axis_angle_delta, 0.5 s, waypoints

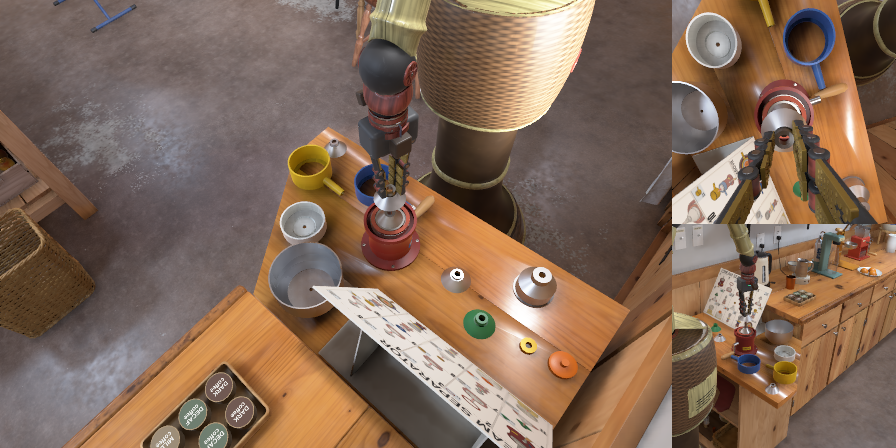R -30 -565 232, 0 0 -100, 51 86 0, 22. Base. Camera 209 -1047 921, -35 43 -83, 87 49 -11

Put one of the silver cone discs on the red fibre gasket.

position: 0.0 -0.1 -0.6; rotation: 0.94 0.34 -0.01 0.5; gripper: 1.6
base: 0.0 0.0 0.0
